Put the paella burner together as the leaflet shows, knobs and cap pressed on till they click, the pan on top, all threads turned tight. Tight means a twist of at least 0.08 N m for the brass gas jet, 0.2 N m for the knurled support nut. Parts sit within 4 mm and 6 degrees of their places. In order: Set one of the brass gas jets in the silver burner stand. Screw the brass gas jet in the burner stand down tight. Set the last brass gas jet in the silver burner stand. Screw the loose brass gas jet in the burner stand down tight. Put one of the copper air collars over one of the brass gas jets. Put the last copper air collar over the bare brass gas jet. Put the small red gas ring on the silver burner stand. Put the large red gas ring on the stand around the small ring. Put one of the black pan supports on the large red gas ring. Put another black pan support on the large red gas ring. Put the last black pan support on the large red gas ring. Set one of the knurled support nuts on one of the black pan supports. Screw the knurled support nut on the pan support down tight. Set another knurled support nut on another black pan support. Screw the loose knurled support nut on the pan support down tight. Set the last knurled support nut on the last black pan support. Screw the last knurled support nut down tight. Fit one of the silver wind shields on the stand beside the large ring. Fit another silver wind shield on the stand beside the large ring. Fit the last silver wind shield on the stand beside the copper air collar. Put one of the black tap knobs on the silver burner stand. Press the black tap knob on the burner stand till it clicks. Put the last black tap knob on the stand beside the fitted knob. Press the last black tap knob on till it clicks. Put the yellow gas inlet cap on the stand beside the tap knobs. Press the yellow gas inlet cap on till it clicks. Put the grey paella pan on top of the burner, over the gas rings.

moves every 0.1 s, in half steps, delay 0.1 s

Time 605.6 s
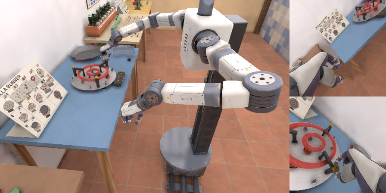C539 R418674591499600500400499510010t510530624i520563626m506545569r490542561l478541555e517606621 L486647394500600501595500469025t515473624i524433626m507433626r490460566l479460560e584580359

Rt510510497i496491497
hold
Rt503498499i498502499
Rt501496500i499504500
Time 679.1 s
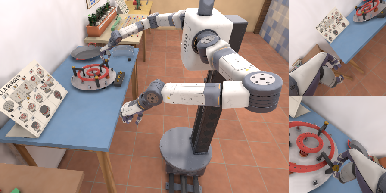C539 R419674591500600500403500523016t514530624i525562626m506561625r490540559l479540554e516606620 L486647394500600501595500469025t515473624i524433626m507433626r490460566l479460560e584580359

R498500499500558500500t505527489i497484494m500488495r500501498l500501498e475506476
R498500499500574500500t505528489l500501498
R497500500500576500500t508531487i496483493m500485493r499501499
R499500502500576500500t512534484m499483491r499501499
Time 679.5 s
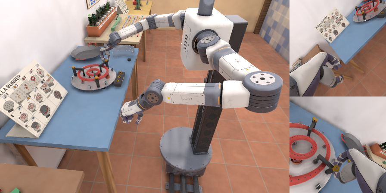C539 R418674590499600499423500564015t508531624i525559625m507563625r490542557l478542551e510609614 L486647394500600501595500470025t515473624i524433626m507433626r490460566l479460560e584580359

R500498503501572498500t514535484m499482491
R502500504501548498500m498480490r500501499
Rt512534485
R504498505500504500500
